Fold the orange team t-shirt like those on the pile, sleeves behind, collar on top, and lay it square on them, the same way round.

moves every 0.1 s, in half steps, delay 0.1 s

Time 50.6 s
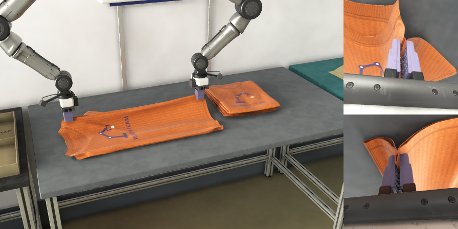C528 R533717697503600493535492407004e585611712 L387717644503600492466508594007e331611637

R511462473494500499500 L511462473496500499500
R511462473493500497500 L509462474493500497500
R509462474 L508464472
R511462473496500499500 L510464471496500499500
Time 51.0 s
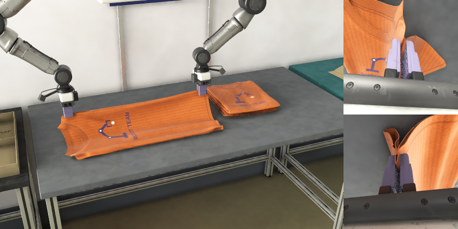C528 R534709692504599489535489407004e589606711 L388709638504599489466512593007e328607634

R512464471495500497500 L512464471495500497500
R513464473495500497500 L511462473495500497500
R510464471494500499500 L510462471496500499500
R513464473494500499500 L512464471494500499500
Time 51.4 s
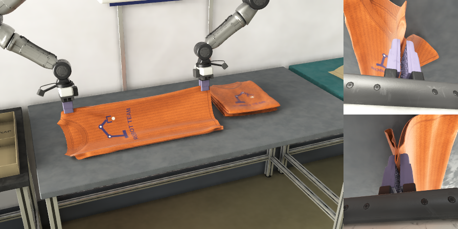C528 R537701685505599485534484407004e592600711 L391701632505599486466515593006e327602631

R511464473495500497500 L512464471494500499500e491486496
R510464471495500497500 L510464471496500499500
R512464469496500499500 L510464471495500497500
R514464468496500499500 L512464469495500497500
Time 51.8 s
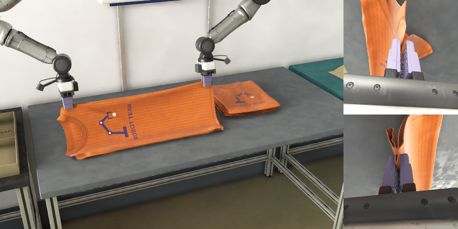C528 R539693679506598482534481408004e595596711 L393693626506598482466519592006e325599630

R512464471495500497500 L510466469496500499500
R510464471493500497500 L510464469494500499500
R512464471 L512462469493500497500
R514464468496500499500 L512464469495500497500
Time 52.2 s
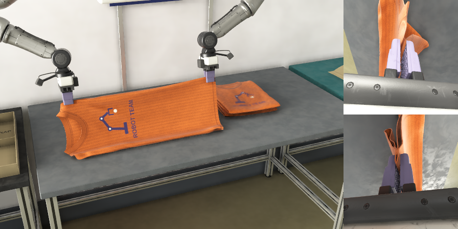C528 R542685673508597478534477409004e597591711 L396685619508597478467523591006e324595627

R513464466493500497500 L511466467495500497500
R513470466 L513470466496500499500
R513476466496500499500 L515476464496500499500
R514482462495500497500 L513482464496500499500
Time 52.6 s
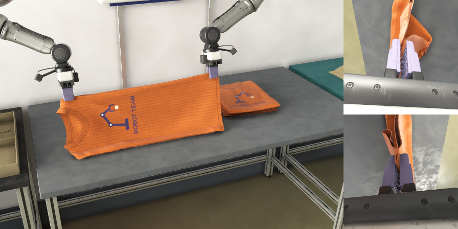C528 R544678665509596475533473410004e599587710 L399679612509596475467526591006e324593624

R513486464495500497500 L511486465494500499500
R511490467496500499500 L511488467496500499500
R512492471496500499500 L514490468495500497500
R511494473 L511494473
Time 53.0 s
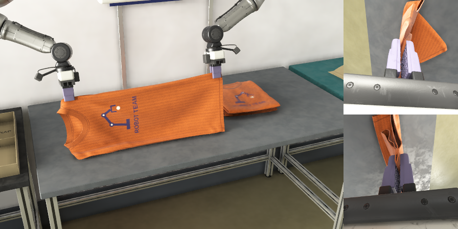C528 R547676658510595472533470411004e600587708 L401676604510595472467530590006e325593622

R508496478 L508496478
R506496482498500500500 L506498482498500500500
R505498487 L504500489
L503500493
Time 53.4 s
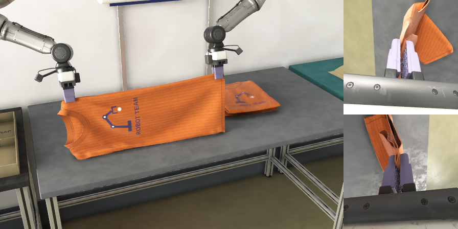C528 R548675654510595471533469411004e600586707 L402675601510595471467531589006e326593621

R502500498500500498500
hold
hold
hold
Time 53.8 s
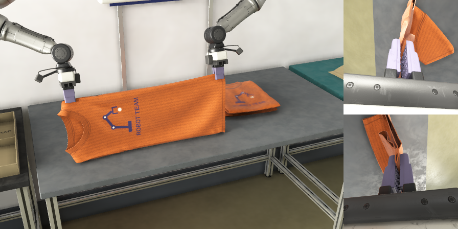C528 R549675654511595471533469411004e600586707 L403675600510595471467531589006e326593621

hold
hold
hold
hold
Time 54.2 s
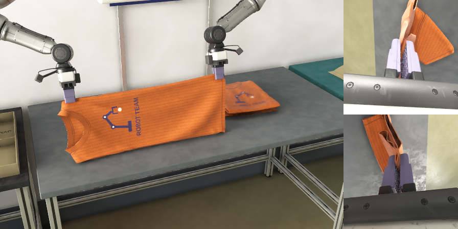C528 R549675654511595471533469411004e600586707 L403675600510595471467531589006e326593621

hold
hold
hold
hold
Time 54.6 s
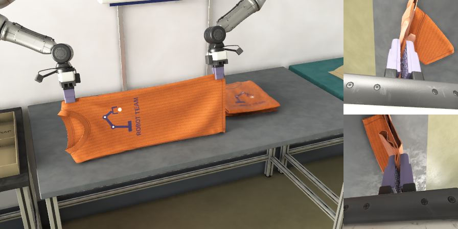C528 R549675654511595471533469411004e600586707 L403675600510595471467531589006e326593621

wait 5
R498504502 L498504502
R497508505498500500500 L499508506498500498500
R495512507 L498512509
R498514511498500498500 L496514511498500498500
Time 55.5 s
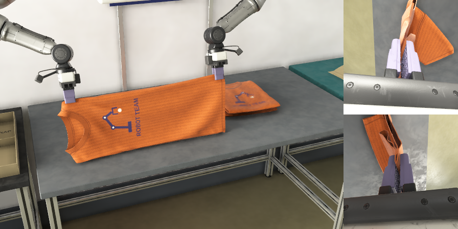C528 R548676655511595470533468411004e599587707 L403677601511595470467532589006e326594621

R497516513 L495516513
R494520518498500498500 L493518516498500498500
R492522520496500499500 L492520520496500499500
R489522525496500499500 L489522525496500499500
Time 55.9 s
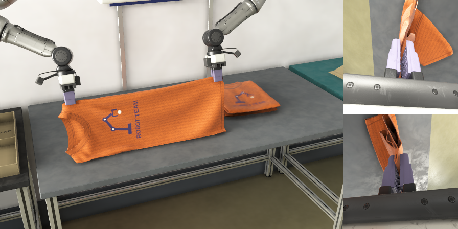C528 R547680658512594468532466412004e598590708 L401680604512594469468534588006e326595623

R490522529496500499500 L488522529496500499500
R490522529496500499500 L488524529496500499500
R490524529496500499500 L490526529496500499500
R489526527 L491526526496500499500e499516525
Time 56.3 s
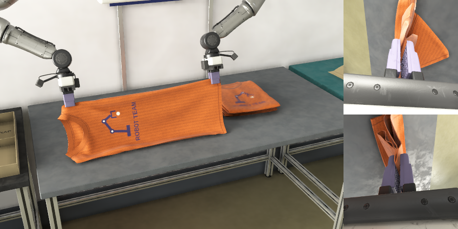C528 R545685664512593465532463413004e597593710 L399686610512593466468536587006e325597627

R491528526498500498500 L491528524495500497500
R491528524495500497500 L491530524
R491530524495500497500 L491530523496500499500
R491532523496500499500 L490530521496500499500
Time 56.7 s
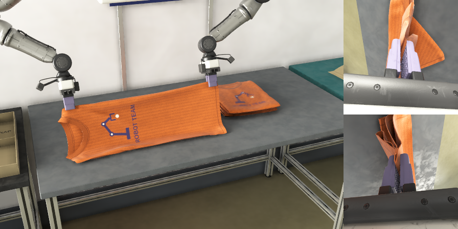C528 R543691669513592463532460414004e594598711 L397692615514592463468539586006e325601632

R492532522496500499500 L491532524496500499500
R491532523496500499500 L492532522496500499500
R492530522496500499500 L492532522495500497500
R492530522496500499500 L492530522495500497500
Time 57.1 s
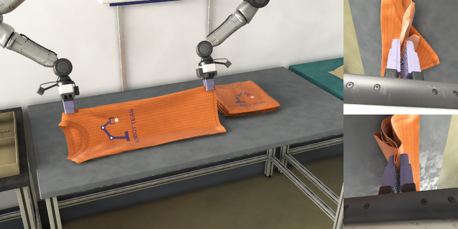C528 R541699674514590460531457415004e591602713 L396699620515591460469542585006e326605635

R492532522495500497500 L491532523496500499500
R492534522 L492532520496500499500
R492534520498500498500 L492532520496500499500
R492532520496500499500 L492532520496500499500
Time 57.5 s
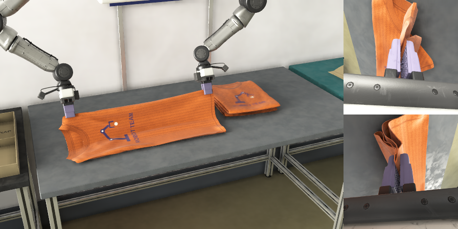C528 R539706679515589457531455416004e588607714 L394706625516589457469546583006e328608640

R491532523496498499500 L491534523496500499500
R492530522496498499500 L491532523496500499500
R491528523496500499500 L492528522496500499500
R491526524 L493526524495500497500
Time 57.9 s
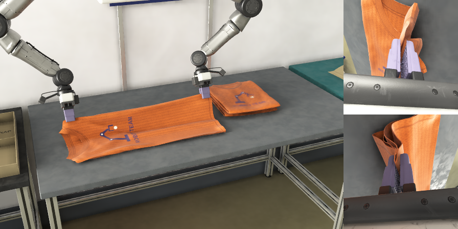C528 R538713683516587454531451418004e583612715 L392713630517587455469548582006e330612644

R489524527498500498500 L491524526
R491522526495500497500 L487520527496500499500
R491518526 L489518525
R491514524498500498500 L491514524498500498500
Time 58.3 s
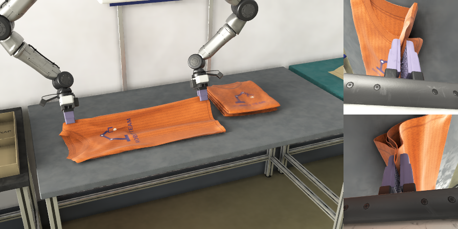C528 R535718689517586452530449419004e580616717 L390718635518586452470551580006e331615648

R492510520498500498500 L494510518498500498500
R493508516498500498500 L493508516
R495508513 L495508513498500500500
R496506511 L496506511
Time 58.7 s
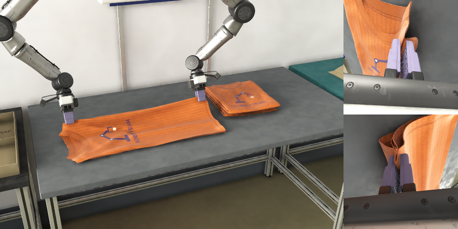C528 R534720693518585451529447420004e577618719 L388720639519585451470553580006e332616651

hold
hold
hold
hold
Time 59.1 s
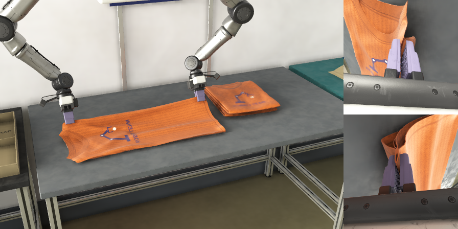C528 R533720694518585451529447420004e577618719 L388721640519585450470553580006e332616651

R500500502498500500500
hold
hold
hold
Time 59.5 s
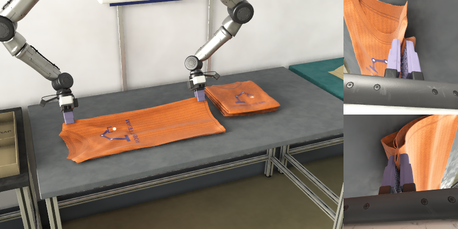C528 R533720694518585450530447421004e577618719 L388721640519585450470553580006e332616651

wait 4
R500502502 L499502504498500498500
R499504506498500498500 L495504507495500497500
R497508513493500497500 L495508513493502497500
R494510518491500496500 L493510516491502498500
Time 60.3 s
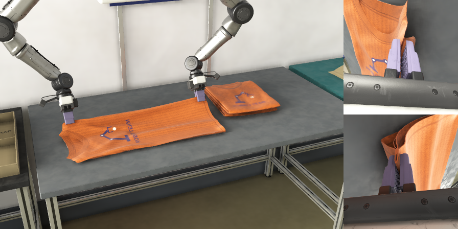C528 R533721695519584449529445421004e576619720 L388721641520583449471555578006e332617653

R494512520491500496500 L494512520491500498500
R494514520491500496500 L492514518491500498500
R494514518491500496500 L492514518491500496500
R492514518491500498500e475514518 L492514520491500496500e510510527
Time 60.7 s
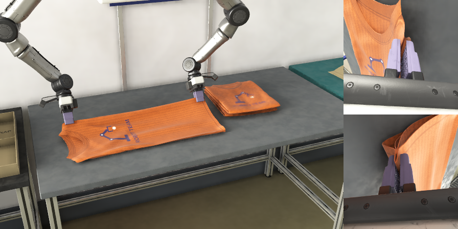C528 R532724699521580443528439425004e571623722 L386724645521580443473560575006e334619657

R494516520491500498500 L492514520491500498500
R494516520491500496500 L494514520491500498500
R496514517491500496500 L493514516489500496500
R493514516491498496500 L493516516489500496500
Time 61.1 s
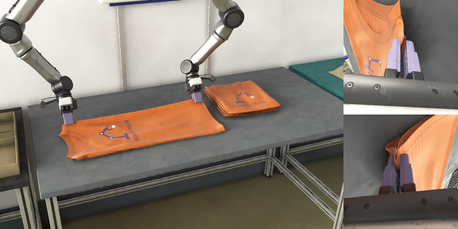C528 R531727703523575438526434430004e566626725 L385727649523575438474566570006e337622662

R494514518491498496500 L494516518491500498500
R493514516491500498500 L495514515493500497500
R496512511493500497500 L494510511493500497500
R497508507 L497508507
